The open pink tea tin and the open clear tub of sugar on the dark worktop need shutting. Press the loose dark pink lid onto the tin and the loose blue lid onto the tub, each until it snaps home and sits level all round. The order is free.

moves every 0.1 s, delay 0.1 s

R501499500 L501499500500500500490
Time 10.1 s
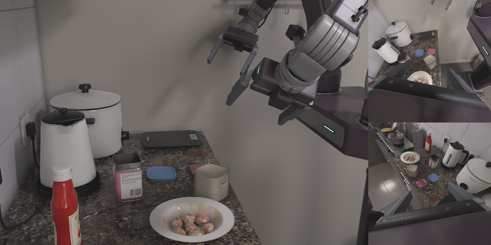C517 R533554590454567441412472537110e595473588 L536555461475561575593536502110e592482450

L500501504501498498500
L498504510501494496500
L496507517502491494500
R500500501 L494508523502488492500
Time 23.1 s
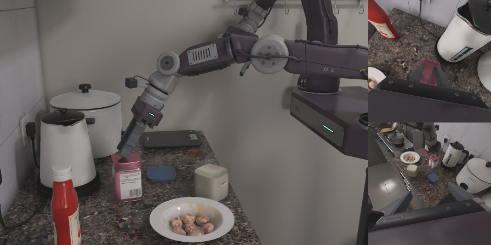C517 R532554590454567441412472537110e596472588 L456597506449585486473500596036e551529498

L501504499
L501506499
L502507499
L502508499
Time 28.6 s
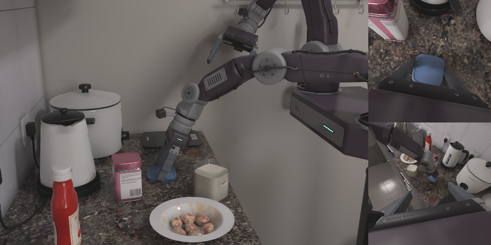C517 R532554590454567441412472537110e595472588 L478626541457590495489501599094e557535515

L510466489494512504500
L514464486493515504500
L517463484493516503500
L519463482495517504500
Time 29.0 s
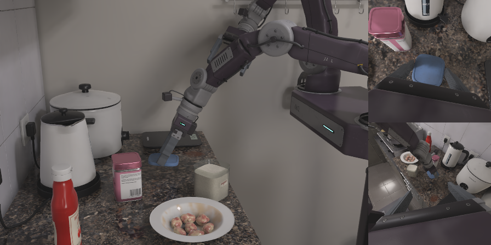C517 R532554590454566441412472537110e595472588 L482611537451587496508509599094e562513512

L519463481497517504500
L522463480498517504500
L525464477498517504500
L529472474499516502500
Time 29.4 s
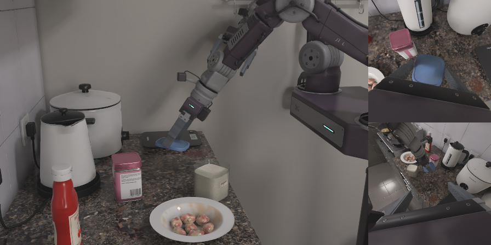C517 R532554590454566441412472537110e595472588 L489597530445584505530514595094e569497505

L531480472500515501500
L529491476501512499500
L522501482501507498500
L516506485501504498500
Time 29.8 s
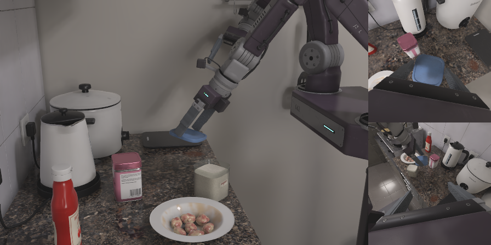C517 R533554590454566441412472537110e595473588 L501587520446583517549515586094e578484494

L515506486501504498500
L515505486501505498500
L518507484501505497500
L527513477503507495500
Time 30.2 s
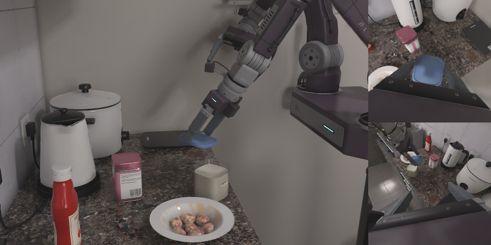C517 R532554590454566441412472537110e595473588 L508589514450584522556512582094e580482489

L534518472505508492500
L532518474506506491500
L527516479505504492500
L519512485504503494500
